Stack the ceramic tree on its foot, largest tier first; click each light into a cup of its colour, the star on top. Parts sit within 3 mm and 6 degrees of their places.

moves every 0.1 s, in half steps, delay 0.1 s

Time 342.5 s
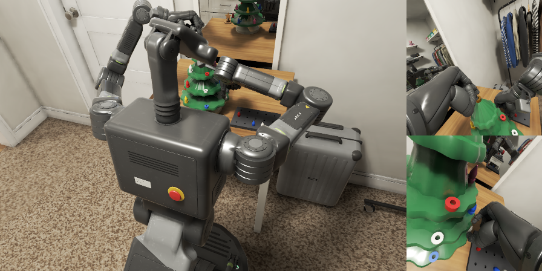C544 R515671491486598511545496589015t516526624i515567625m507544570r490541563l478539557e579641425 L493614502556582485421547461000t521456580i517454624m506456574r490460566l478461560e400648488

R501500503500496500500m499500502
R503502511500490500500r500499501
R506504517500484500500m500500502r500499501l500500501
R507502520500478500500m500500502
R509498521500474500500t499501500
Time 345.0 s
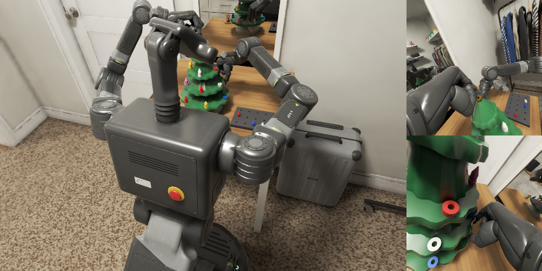C544 R512672516483598494447496585013t515527624i515567625m506544574r490540566l478539560e570643432 L493614502556582485421547461000t521456580i517454624m506456574r490460566l478461560e400648488

hold
R504500498t500500501
Rt500499500
Rt500499500
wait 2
R509490501
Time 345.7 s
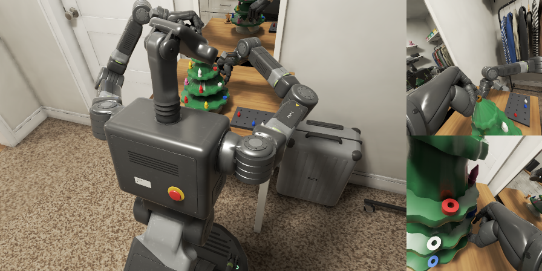C544 R513672516483598494447496585014t515527624i515567625m506544574r490540566l478539560e570643432 L493614502556581485421547461000t521456580i517454624m506456574r490460566l478461560e400648488

R521484503
R534476501500502500500
R541476493498506499500
R545480475498512499500e536490474
R541488452500516500500e555494458
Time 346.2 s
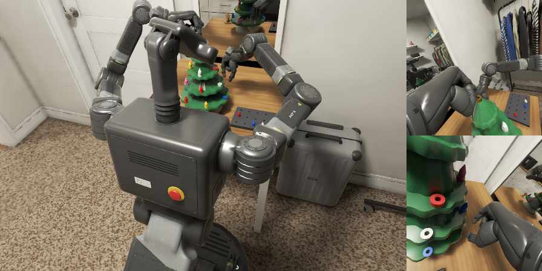C544 R520668516483598494449497586014t515527624i515567625m506544574r490540566l478539560e572641431 L493614502556581485421547461000t521456580i517454624m506456574r490460566l478461560e400648488

R533502427498522499500
R524512407498528499500
R517522399496534500500
R513526397496534500500
R509532404496530500500
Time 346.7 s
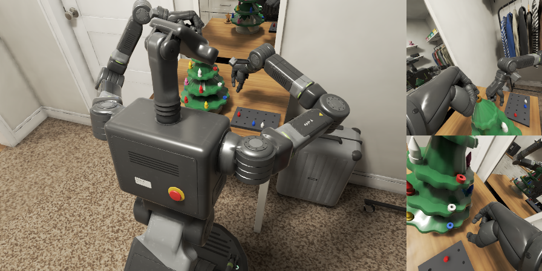C544 R527672493483598497474498597014t515527624i515567625m506544574r490540566l478539560e591643412 L493614502556581485421547461000t521456580i517454624m506456574r490460566l478461560e400648488

R508536414497526501500
R506540434497520501500
R503540458498514499500
R501536478
R501528491
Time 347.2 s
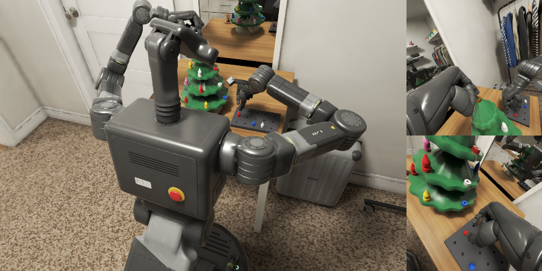C544 R529682479483598499490499599014t515527624i515567625m506544574r490540566l478539560e596648401 L493614502556582485421547461000t521456580i517454624m506456574r490460566l478461560e400648488

R499514497
hold
hold
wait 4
R498496499
hold
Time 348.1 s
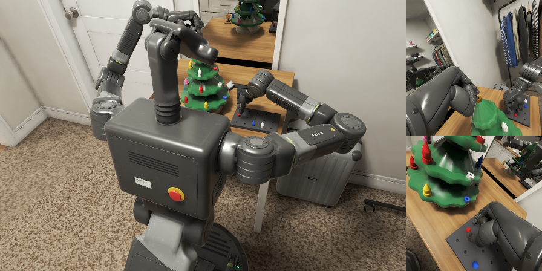C544 R528684479483598498490500599014t515527624i515567625m506544574r490540566l478539560e596649401 L493614502556582485421547461000t521456580i517454624m506456574r490460566l478461560e400648488

hold
hold
R501512498t500504500i500495500 L497496498
R501526498 L491496499
R501528498t500504500i500495500 L491502499
R499518497t500504500i501495500e499504497 L497510498
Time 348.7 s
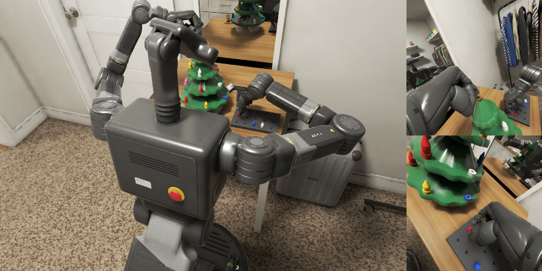C544 R528687479483598498490500599009t515530624i515563625m506544574r490540566l478539560e596650401 L492614502556582485421547461000t521456580i517454624m506456574r490460566l478461560e399648488

R499508497i501495500e500498500 L499512497
Rt500504500i501495500 L499512497
Rt500504500i500495500 L499512497
Rt500501500i500498500 L499510497
Rt501505498i501494497m500500499r500500499l501500499 L498510496
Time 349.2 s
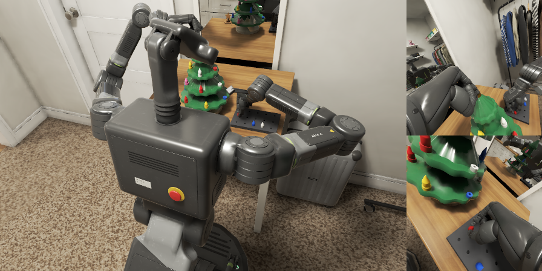C544 R528689479483598499490500599003t515533625i516558626m506544574r490540566l478539560e596650400 L492617502556581485421547461000t521456580i517453624m506456574r490460566l478461560e398650487

R500498500t501511496i502489495m500500497r500500497l501500497 L498514496i500499500
R500492500t501514495i502487494 L499514497i500499500
R500482500i502488496m500500497r500500497l501500497 Li500499500
R500472500m500500497r500500497l501501497
R499462502500502500500t502513496m500500497
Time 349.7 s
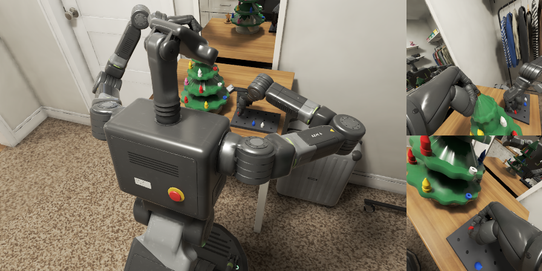C544 R529687479483598498490500599000t515535624i516556625m506544571r490540562l479539556e596650400 L491618502557581485422548461000t521456580i517451625m506456574r490460566l478461560e397651486

R497444505500506500500t502512496m500500497r500500497l500500498
R494426510500510500500m500500497r500501497l500500498
R489408519500514500500
R487398527500516500500m500500497r500501497l500501498e480442546 Li499499500
R484394532500520500500
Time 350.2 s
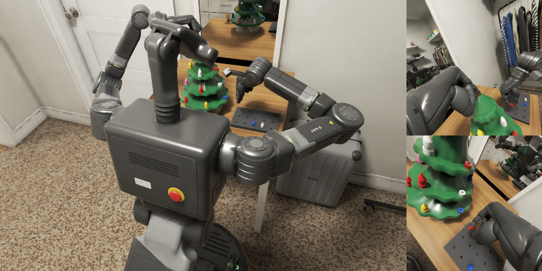C544 R527667483482598500499500600000t515535624i516556625m506544566r490541558l479540553e594640408 L491618502557581485422548461000t521456580i517451625m506456574r490460566l478461560e397651486

R484394532500522500500m500500497r500501498
R483396534500522500500
R482396536500520500500m500501498r500501499l500501499
R475406536500518500500
R466424531500514500500e453442542
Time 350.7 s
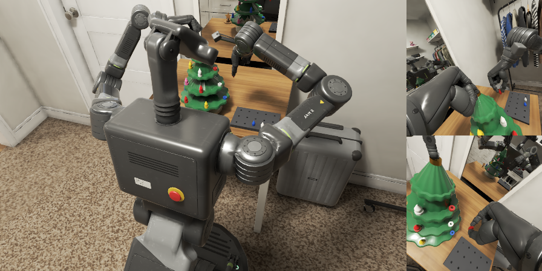C544 R523643492482598503516500599001t515535624i516556625m506545563r490542556l478541551e586627419 L491618502557581485422548461000t521456580i517451625m506456574r490460566l478461560e397651486

R460454525500510500500
R460478521501508498500
R469496514
R477502508
R489504503
